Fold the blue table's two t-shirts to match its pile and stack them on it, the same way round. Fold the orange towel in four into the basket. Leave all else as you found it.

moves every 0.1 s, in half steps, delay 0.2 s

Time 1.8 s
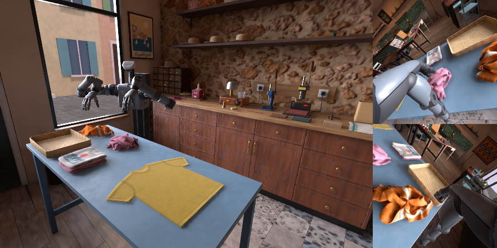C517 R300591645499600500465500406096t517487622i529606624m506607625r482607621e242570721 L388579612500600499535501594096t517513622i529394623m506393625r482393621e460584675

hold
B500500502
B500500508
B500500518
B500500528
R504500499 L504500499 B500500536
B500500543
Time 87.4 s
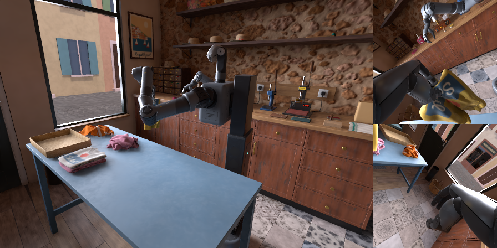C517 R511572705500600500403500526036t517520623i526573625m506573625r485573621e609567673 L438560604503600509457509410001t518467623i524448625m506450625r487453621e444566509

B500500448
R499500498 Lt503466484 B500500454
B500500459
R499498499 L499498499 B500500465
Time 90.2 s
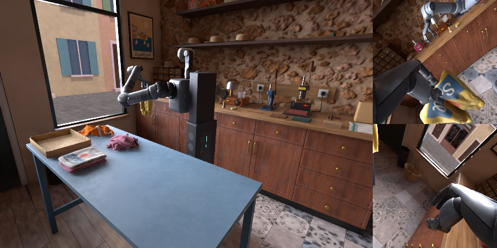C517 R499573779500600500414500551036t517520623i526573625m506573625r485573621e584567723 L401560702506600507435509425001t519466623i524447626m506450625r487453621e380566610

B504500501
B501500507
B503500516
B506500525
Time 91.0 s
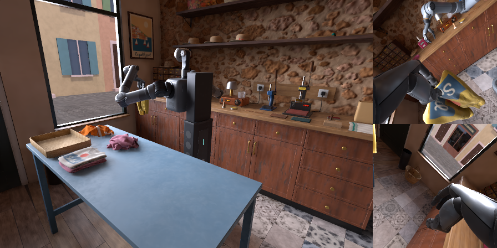C517 R478572784500600500410500543036t517520623i526573625m506573625r485573621e569567735 L388560697505600508442509419001t519466623i524447626m506450625r487453621e378566603

R499498499 B516501559
Lm500512493 B517501565
L499500498 B519501569
B520501574
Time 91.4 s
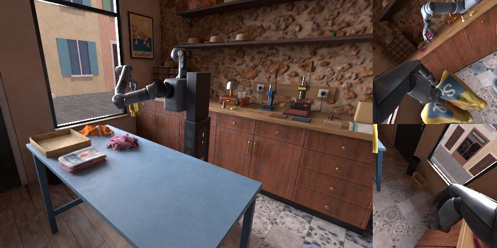C517 R446572782500600500403500525036t517520623i526573625m506573625r485573621e544567750 L373560680503600508457509410001t518466623i524447626m506450625r487453621e379566586

R499500498 B521501577
B522502580
L499500498 B522502582
B522502583
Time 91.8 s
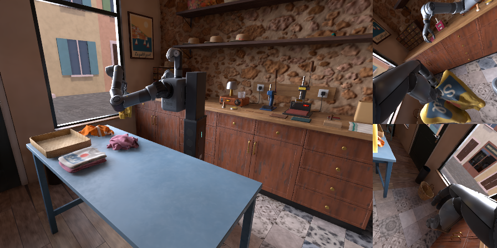C517 R405572771500600500400500502036t517520623i526573625m506573625r485573621e507567763 L357560655501600509479509403001t518466623i524447626m506450625r487453621e384566565

B523502582
R501498498 B523502582
B522502581
B521502578
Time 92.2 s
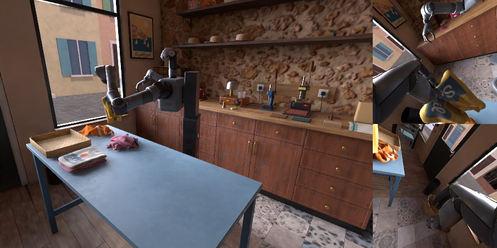C517 R364572748500600500403500477036t517520623i526573625m506573625r485573621e465567766 L346560624499600509504509400001t517466623i524448626m506450625r487453621e396566543

B521502574
B520502570
B518502565
B517501560
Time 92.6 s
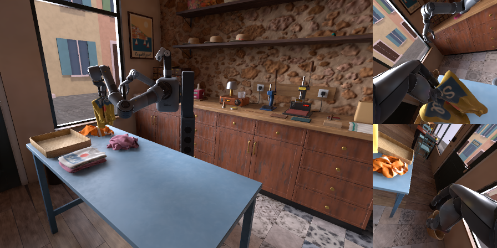C517 R332572718500600500411500455036t517520623i526573625m506573625r485573621e426567759 L344560594497600509527509404001t516466623i524448626m506450625r487453621e411566527

B515501554
B513501549
R501498502 B512501544
R503498503 L501498502 B510501536
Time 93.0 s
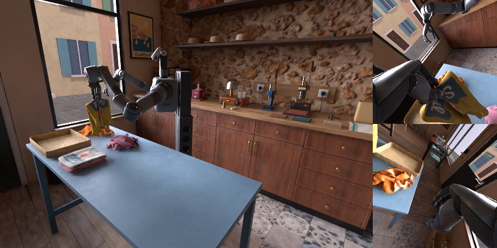C517 R314572692500600500420500441036t517520623i526573625m506573625r485573621e400567749 L347560572495600508543509410001t516466623i524448625m506450626r487453621e424566517

B508501528
B505501519
B503501512
R502500505 L501498503
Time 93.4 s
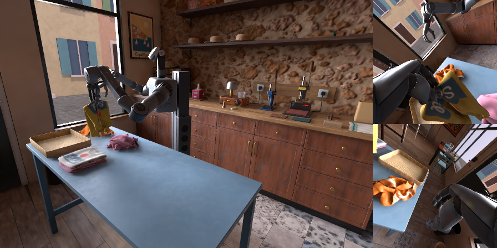C517 R306572678500600500425500434036t517520623i526573625m506573625r485573621e387567742 L350560560495600508551509415001t516466623i524448625m506449626r487453621e432566513

hold
hold
hold
L500500500
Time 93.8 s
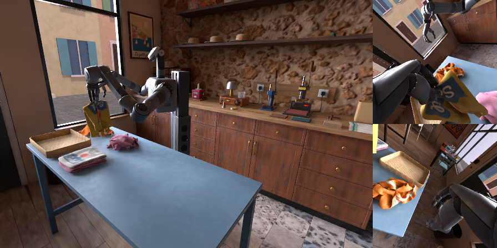C517 R306572677500600500426500433036t517520623i526573625m506573625r485573621e386567741 L350560560495600507552509415001t516466623i524448625m506449626r487453621e432566513

hold
hold
B500500500
hold
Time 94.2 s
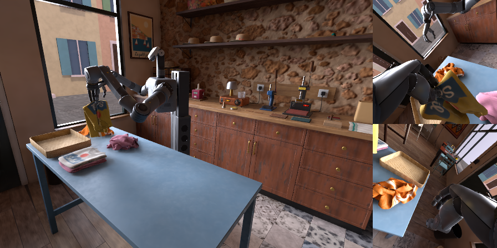C517 R306572677500600500426500433036t517520623i526573625m506573625r485573621e386567741 L350560560495600507552509415001t516466623i524448625m506449626r487453621e432566513

hold
hold
hold
hold
